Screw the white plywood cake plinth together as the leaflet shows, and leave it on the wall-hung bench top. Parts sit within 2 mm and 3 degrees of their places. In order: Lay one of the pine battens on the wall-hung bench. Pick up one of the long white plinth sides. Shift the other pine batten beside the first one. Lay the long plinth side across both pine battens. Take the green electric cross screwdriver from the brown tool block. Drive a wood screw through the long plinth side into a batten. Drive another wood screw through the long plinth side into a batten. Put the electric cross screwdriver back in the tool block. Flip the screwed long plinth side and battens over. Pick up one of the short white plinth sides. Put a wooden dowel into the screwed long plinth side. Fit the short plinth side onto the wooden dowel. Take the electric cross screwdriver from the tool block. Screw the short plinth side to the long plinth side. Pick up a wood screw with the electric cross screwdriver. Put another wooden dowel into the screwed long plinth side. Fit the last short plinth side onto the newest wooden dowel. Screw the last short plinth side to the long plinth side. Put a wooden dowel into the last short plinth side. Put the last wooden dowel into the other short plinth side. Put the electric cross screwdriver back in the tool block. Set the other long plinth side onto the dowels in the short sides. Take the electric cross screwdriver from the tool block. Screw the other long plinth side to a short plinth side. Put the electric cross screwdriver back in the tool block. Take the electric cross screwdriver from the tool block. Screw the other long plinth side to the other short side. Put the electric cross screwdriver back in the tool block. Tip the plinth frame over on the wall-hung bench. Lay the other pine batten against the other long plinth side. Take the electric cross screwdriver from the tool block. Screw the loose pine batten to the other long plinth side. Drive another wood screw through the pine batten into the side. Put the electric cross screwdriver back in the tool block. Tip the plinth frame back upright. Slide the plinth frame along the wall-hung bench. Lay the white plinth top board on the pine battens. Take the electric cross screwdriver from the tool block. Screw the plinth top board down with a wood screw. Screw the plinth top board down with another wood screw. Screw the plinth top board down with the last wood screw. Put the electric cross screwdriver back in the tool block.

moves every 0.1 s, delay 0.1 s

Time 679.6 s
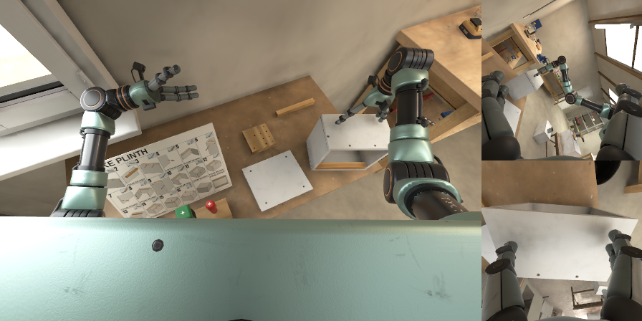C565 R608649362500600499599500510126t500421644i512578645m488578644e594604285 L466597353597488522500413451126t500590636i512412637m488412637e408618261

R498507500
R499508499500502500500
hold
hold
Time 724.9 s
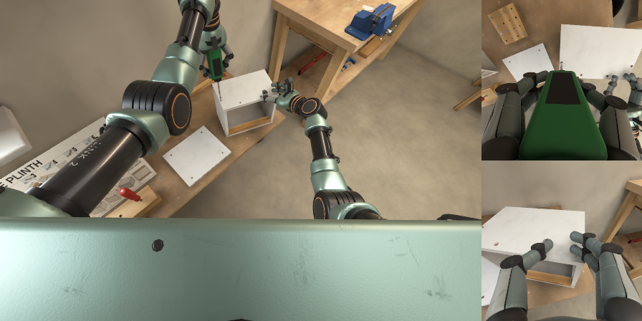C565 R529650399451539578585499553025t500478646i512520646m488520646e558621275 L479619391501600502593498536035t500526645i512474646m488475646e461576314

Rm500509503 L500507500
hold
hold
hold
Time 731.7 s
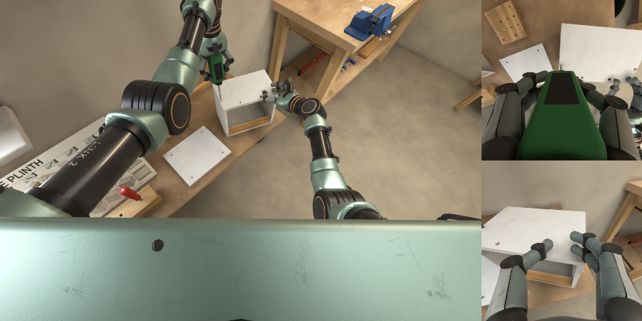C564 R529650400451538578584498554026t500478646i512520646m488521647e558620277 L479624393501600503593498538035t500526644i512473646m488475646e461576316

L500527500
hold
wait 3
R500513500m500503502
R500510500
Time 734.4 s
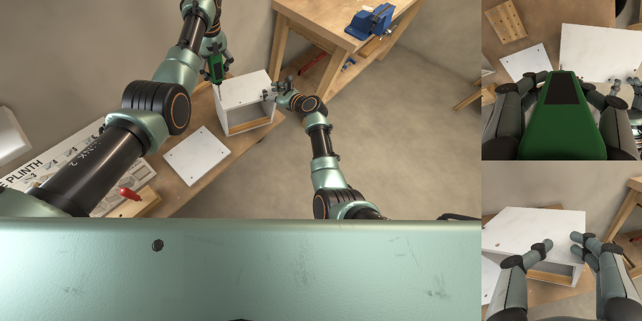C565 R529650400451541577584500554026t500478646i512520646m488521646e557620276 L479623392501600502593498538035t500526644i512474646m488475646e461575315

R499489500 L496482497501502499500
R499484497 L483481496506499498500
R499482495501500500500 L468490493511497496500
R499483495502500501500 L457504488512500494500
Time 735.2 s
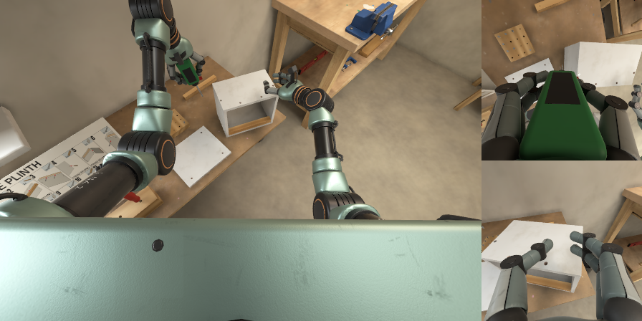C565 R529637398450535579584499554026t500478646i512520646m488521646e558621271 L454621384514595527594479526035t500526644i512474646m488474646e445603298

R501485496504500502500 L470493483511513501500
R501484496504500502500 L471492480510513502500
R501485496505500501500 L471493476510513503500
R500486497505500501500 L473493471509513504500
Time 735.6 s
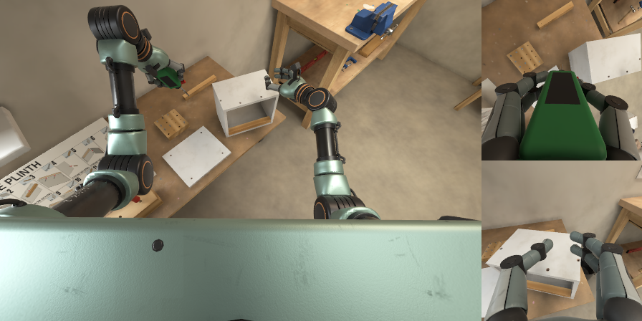C565 R529631397449529581584498554026t500478646i512520646m488521646e558622270 L441618377517591538598479505035t500526644i512474646m488474646e430610289

R500487497504500502500 L474494465509513506500
R500488497503500502500 L479495463506512505500
R501491497503500501500 L484497462503511505500
R501494498 L490499466501509504500
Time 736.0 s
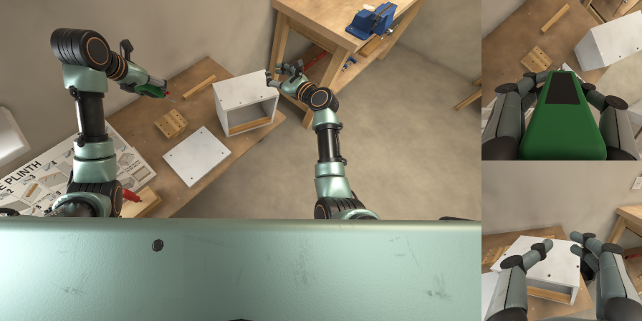C565 R529626397449524582584497554026t500478646i512520646m488521646e559622269 L432617362518588544598488485035t500526644i512474646m488474646e412614275

R501496499 L494501472500506502500
L496501480499504501500
L498500487499503501500
L500499493
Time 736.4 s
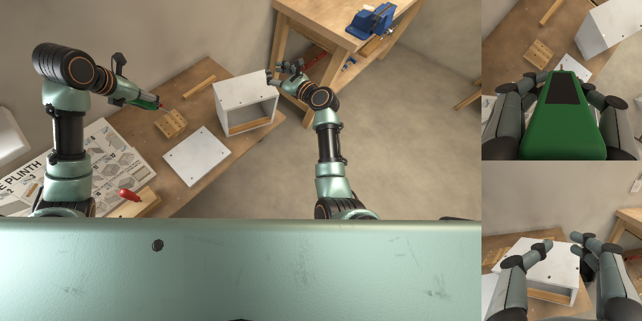C565 R529625397449524583584496553026t500478646i512520646m488521646e559622269 L430617354519588543597490478035t500526644i512474646m488474646e404614268

hold
L501498498499500500500
R501499498
hold
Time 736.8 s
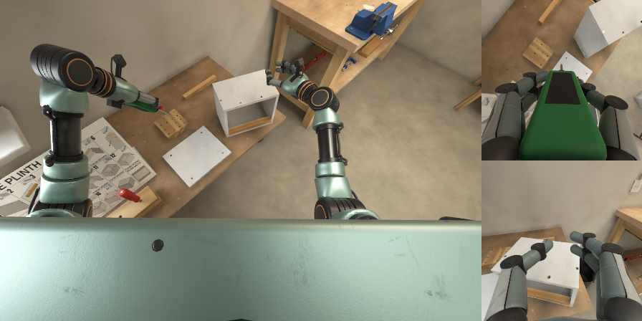C565 R529625397449524583584496553026t500478646i512520646m488521646e559622269 L430617353519589542597490477035t500526644i512474646m488474646e403613267

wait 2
R501499498
R502498496
R502497495 L501498499
R502497496
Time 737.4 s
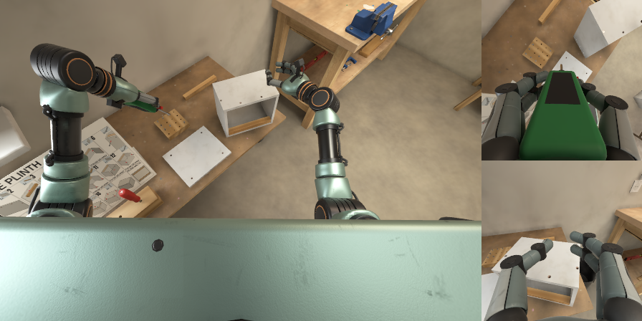C565 R529625396449524583584496553026t500478646i512520646m488521646e559623268 L430617353519589542597490477035t500526644i512474646m488474646e403613267

L500498499
hold
hold
hold
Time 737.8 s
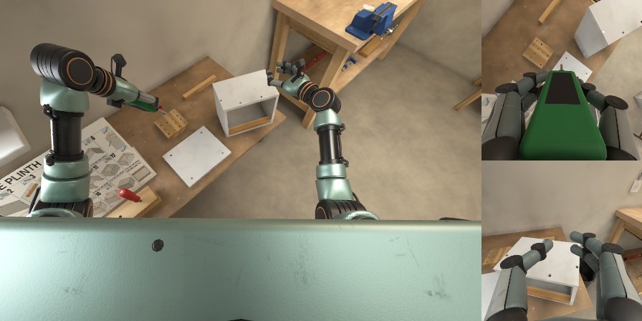C565 R530625396449524583584496553026t500478646i512520646m488521646e559623268 L430617353519589542597490477035t500526644i512474646m488474646e403613267

B497499506
B490496520
B482492538
B475489553
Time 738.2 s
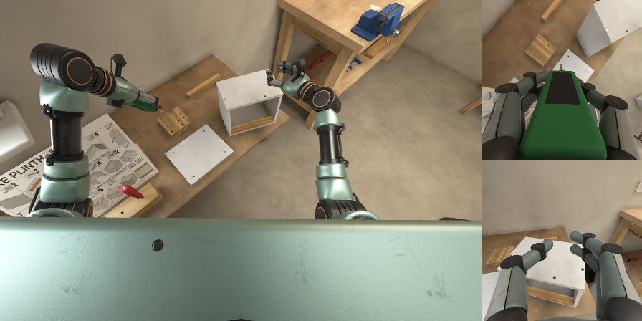C565 R530625395449524582584497554026t500478646i512520646m488521646e559623266 L430618352519589541597490477035t500526644i512474646m488474646e403613265

B472487559
B473487557
B478490546
L503500504 B486494531
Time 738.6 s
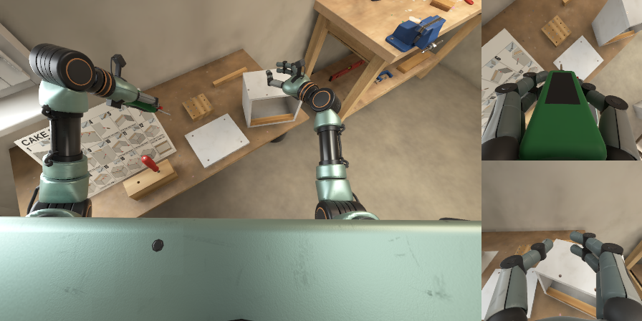C565 R530624396449523583584496553026t500478646i512520646m488521646e559623270 L430617354519589542597490477035t500526644i512474646m488474646e403613269

hold
hold
hold
hold
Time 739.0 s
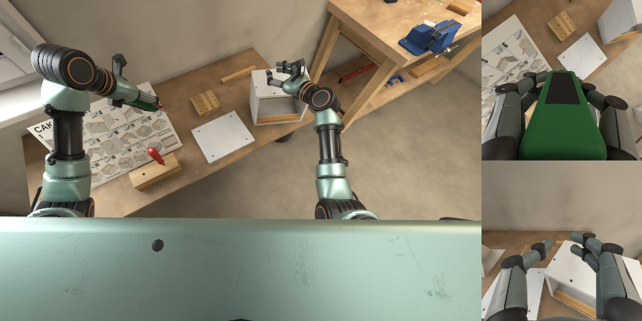C565 R529625396449524583584497553026t500478646i512520646m488521646e559622268 L430618354519589542597490477035t500526644i512474646m488474646e403613267

R500496494501500500500
hold
R501498498
hold
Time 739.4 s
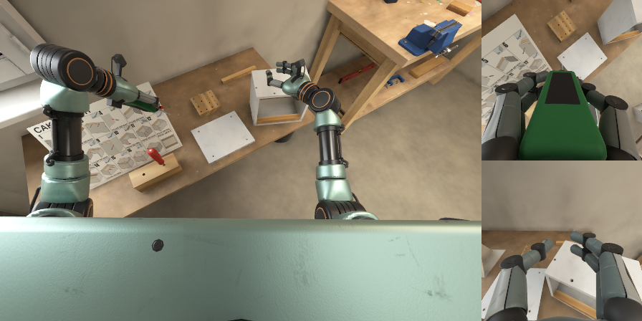C565 R529624396449523583584496553026t500478646i512520646m488521646e559623269 L430617353519589542597490477035t500526644i512474646m488474646e403613268

hold
hold
L496502496499502502500
L491507493498504505500
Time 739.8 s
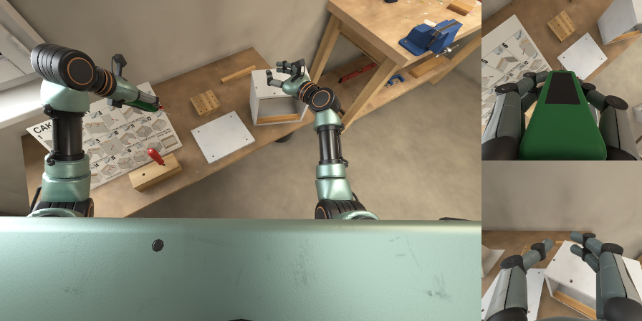C565 R529625395449523583584496553026t500478646i512520646m488521646e559623268 L430618353518589541597491476035t500526644i512474646m488474646e403613267

L486513490497506507500
L483517488496509508500
L482519486496511510500
L481519484496513511500
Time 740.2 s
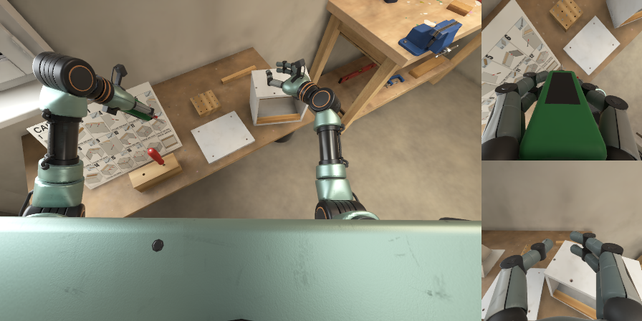C565 R529625396449523583584496553026t500478646i512520646m488521646e559623268 L423626349512593535594501465035t500526644i512474646m488474646e399613262

L482518482495514510500
L482518481494515509500
L482517481494515508500
L482517481494515508500
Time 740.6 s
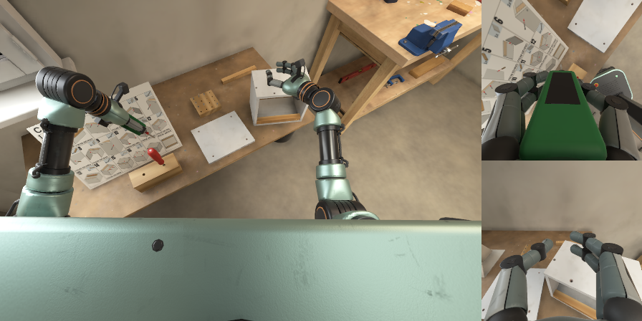C565 R529625396449523583584496553026t500478646i512520646m488521646e559623268 L415634342506596526585509448035t500526644i512474646m488474646e395611258

L482515481493515507500
L483515480492515506500
L484514480492515504500
L487513481492514503500
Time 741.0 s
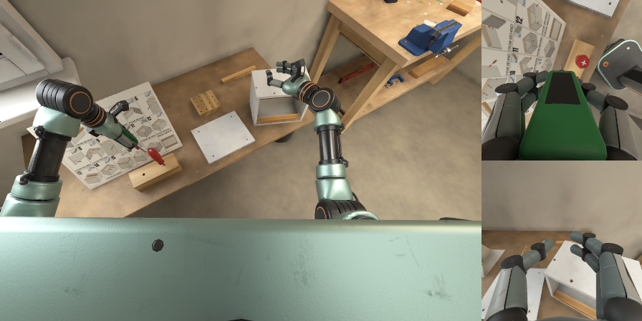C565 R529625396449523583584496553026t500478646i512520646m488521646e559623268 L408641334502599515570510429035t500526644i512474646m488474646e389608252

L491510483493513502500
L494509483494512502500
L497506486495510501500
L499505487496508500500
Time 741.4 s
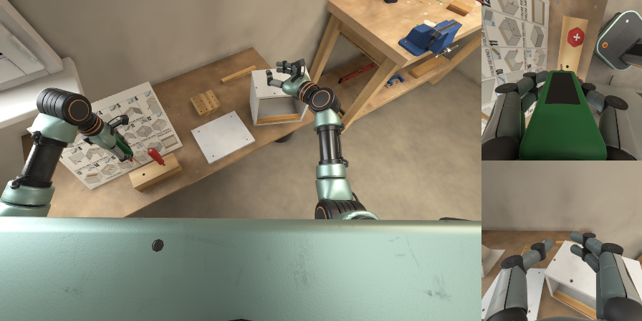C565 R530625396449523583584496553026t500478646i512520646m488521646e559623268 L404647327501600505555504417035t500526644i512474646m488474646e386606249

L500503490497507500500
L501502492498506500500
L501501494498504500500
L501500495499502500500
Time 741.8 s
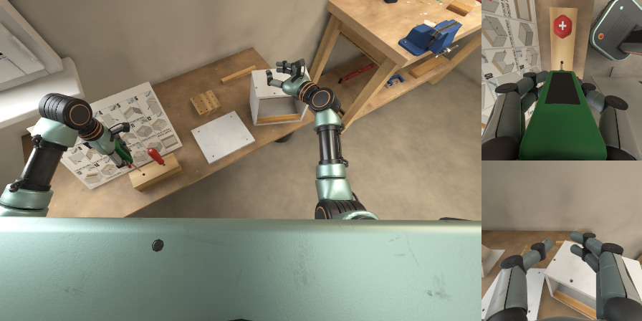C565 R529625396449523583584496553026t500478646i512520646m488521646e559623268 L403649324502600501546500411035t500526644i512474646m488474646e385606247

hold
hold
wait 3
L501499499
L501500499
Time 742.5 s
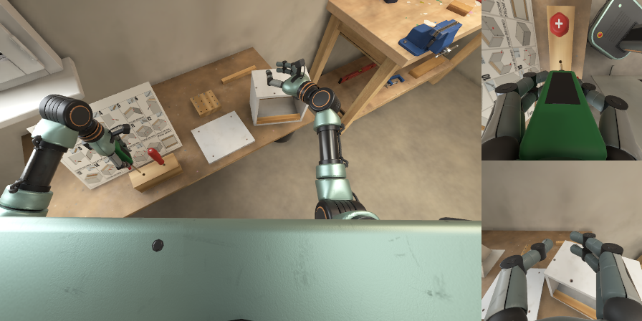C565 R529625396449523583584496553026t500478646i512520646m488521646e559623268 L403649323502600500546499411035t500526644i512474646m488474646e385605247

L501502499
L501503500500499500500
L501504500
L501503500500499501500
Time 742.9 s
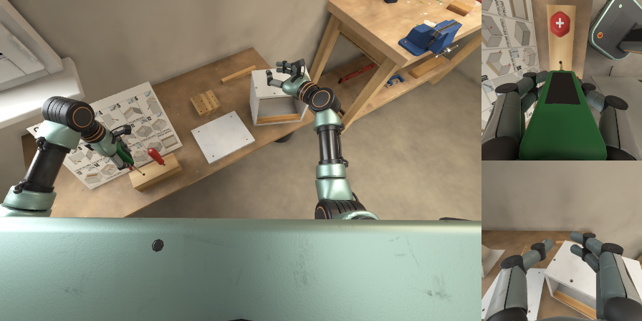C565 R529625396449523583584496553026t500478646i512520646m488521646e559623268 L403651324502600500546499411035t500526644i512474646m488474646e387607247

L501503499
L501503499
L501504499500499500500
L501504499
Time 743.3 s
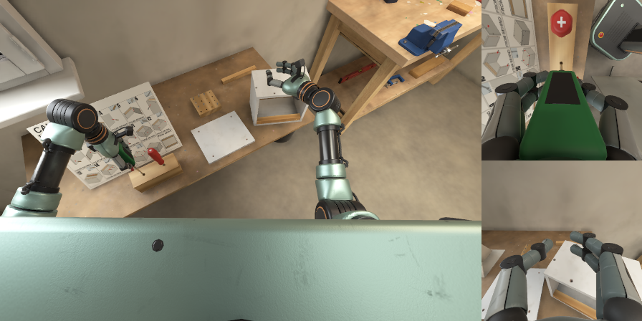C565 R529625396449523583584496553026t500478646i512520646m488521646e559623268 L403654324501600500547499412035t500526644i512474646m488474646e388608246

L501503499
L501503499
L501504499
L501503499
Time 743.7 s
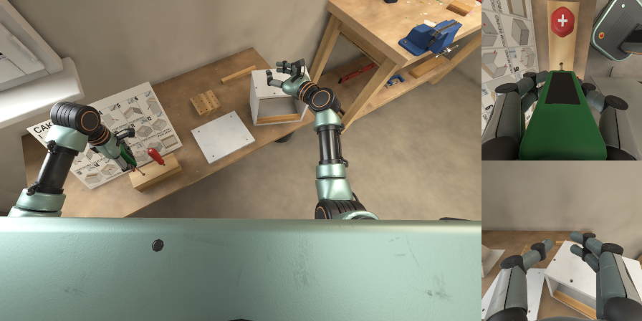C565 R529625396449523583584496553026t500478646i512520646m488521646e559623268 L403656324501600500548499412035t500526644i512474646m488474646e390610246

L501501498
hold
hold
L500498499
L500501499
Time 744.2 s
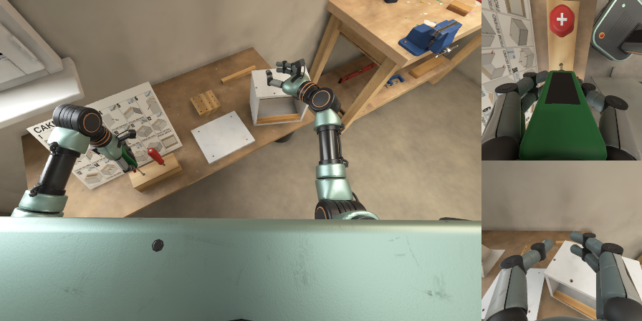C565 R529625396449523583584496553026t500478646i512520646m488521646e559623268 L403657324501600500548499412035t500526644i512474646m488474646e390610246

L501505499
L501510499
L501514499
L501516499
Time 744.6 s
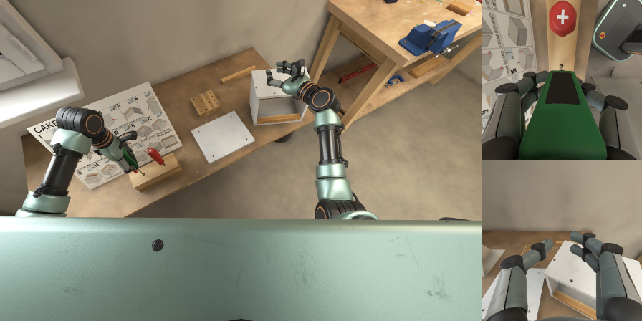C565 R529625396449523583584496553026t500478646i512520646m488521646e559623268 L403661324501600500548499412035t500526644i512474646m488474646e393612245

L501516499
L501514498
L501510498
L501507499
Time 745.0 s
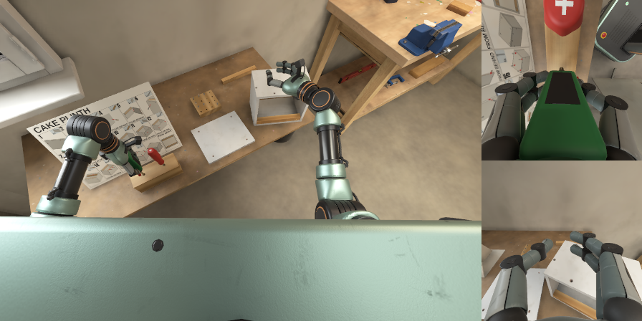C565 R529625396449523583584496553026t500478646i512520646m488521646e559623268 L403668324501600500548499412035t500526644i512474646m488474646e396614245

L501504499
hold
hold
hold
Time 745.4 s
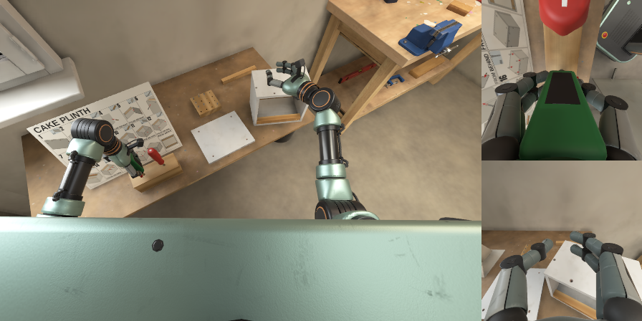C565 R529625396449523583584496553026t500478646i512520646m488521646e559623268 L403670324501600500548499412035t500526644i512474646m488474646e397615244

L501499499t500477491i500518495m500519494
Lt500499500i500501500m500501500
Lt500501500i500499500m500499500
Lt500502500i500498500m500498500
Lt500503500i500497500m500497500
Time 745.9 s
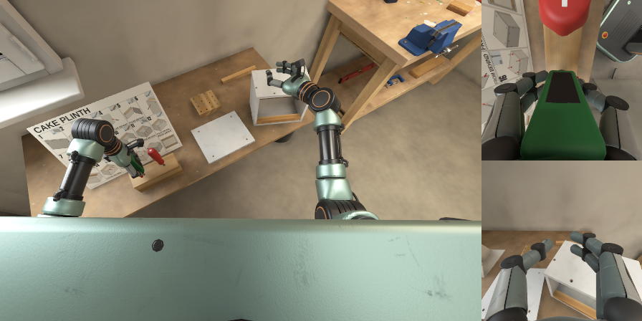C565 R529625396449523583584496553026t500478646i512520646m488521646e559623268 L403671324501600500548499412039t500529645i512472647m488472647e397615244

Lt500507500i500492500m500492500
Lt500510500i500490500m500490500
Lt500508500i500493500m500492500
Lm500496500
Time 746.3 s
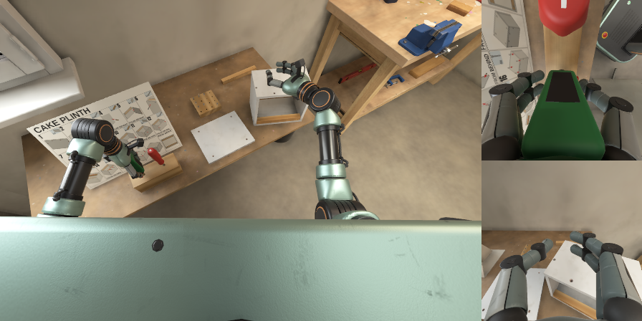C565 R529625396449523583584496553026t500478646i512520646m488521646e559623268 L403670324501600500548499412057t500538645i512463647m488463647e397615245

hold
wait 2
L500490499
L500480499
L500468499
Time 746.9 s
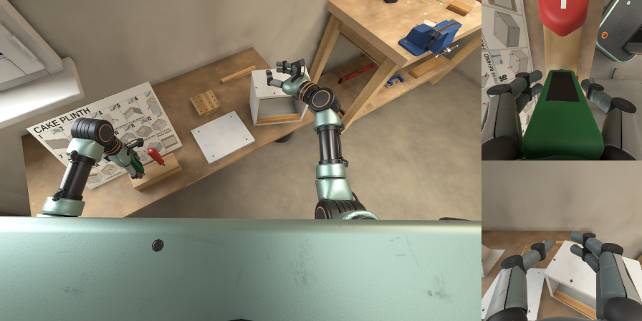C565 R529625396449523583584496553026t500478646i512520646m488521646e559623268 L403669324501600500548499412059t500539645i512463647m488462647e396615245

L501459499
L501451500501500500500
L503449502502501500500
L507452511506503502500
